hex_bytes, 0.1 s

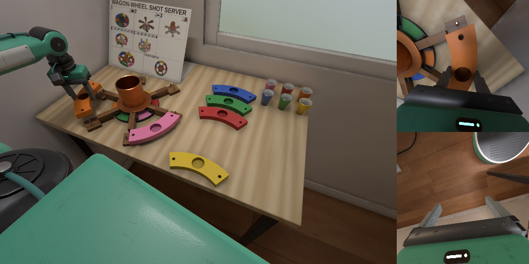R 549 350 -80, 0 100 0, -85 0 52, 110. L -434 450 544, 0 100 1, -99 0 -12, 53. Base. Head 32 50. Camera 1318, 0 77 64, 100 0 0

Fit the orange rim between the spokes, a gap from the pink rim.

8008008008008008000008068068298008008009BF800800800800800
